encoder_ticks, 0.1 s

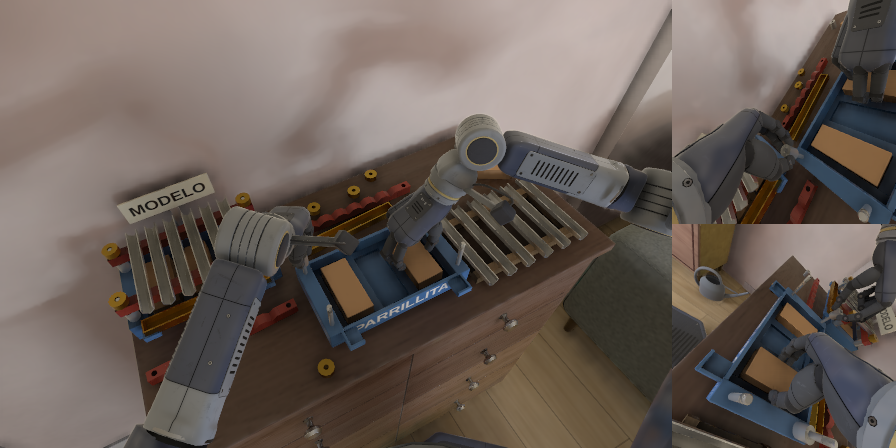R joints 47 49 -79 100 69 -78 -41, 425 -84 961, 4 -9 -100, 11 99 -8, 45, tips 15 16 124, 24 76 125, 6 76 125, -10 43 56, -22 41 51. L joints 47 59 -80 105 51 -69 15, 501 100 1018, 4 0 -100, -81 59 -3, 10, tips 15 -33 124, 24 -59 125, 6 -58 125, -10 -43 55, -22 -42 51. Torso joints 667. Base. Camera 115 224 1588, 56 -28 -78, -53 -85 -7
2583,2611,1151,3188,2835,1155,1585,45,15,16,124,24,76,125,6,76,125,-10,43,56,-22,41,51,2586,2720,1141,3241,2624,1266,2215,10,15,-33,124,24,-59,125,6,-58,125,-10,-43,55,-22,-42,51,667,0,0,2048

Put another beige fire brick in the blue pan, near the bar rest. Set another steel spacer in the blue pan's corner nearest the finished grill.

2581,2614,1153,3192,2837,1152,1590,30,16,38,120,23,64,123,6,65,122,-11,43,55,-21,41,51,2599,2701,1109,3233,2602,1297,2211,0,14,-49,119,22,-53,123,6,-49,121,-10,-43,55,-21,-42,51,666,0,0,2048
